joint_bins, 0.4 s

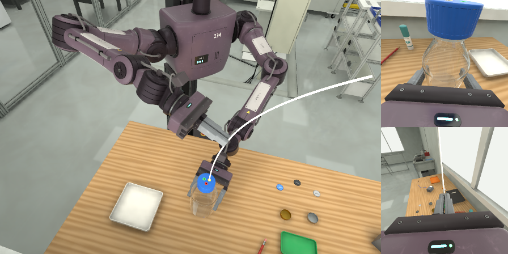R joints -8 114 17 109 -12 9 113, 625 -280 382, 85 45 -26, 47 -88 0, 2. L joints 80 -8 -107 58 -7 -8 -87, 615 -300 59, 47 -77 -42, -85 -52 0, 84. Torso joints 676. Camera 870 -522 787, -57 35 -74, 49 87 4

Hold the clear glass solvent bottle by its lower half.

126 126 126 130 130 125 125 10 128 128 128 128 128 128 128 139 128
